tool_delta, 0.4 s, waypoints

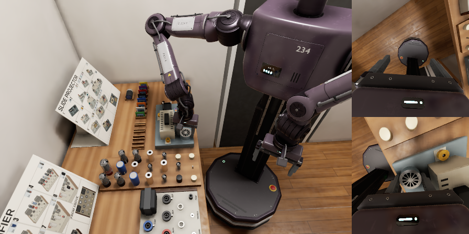R 14 804 650, 0 100 0, -98 0 22, 56. L 309 666 388, 0 100 0, -85 0 52, 110. Base. Camera 864, -3 73 69, 100 4 0

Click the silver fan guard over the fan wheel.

R500500500500499499515 L500500500 B501500500
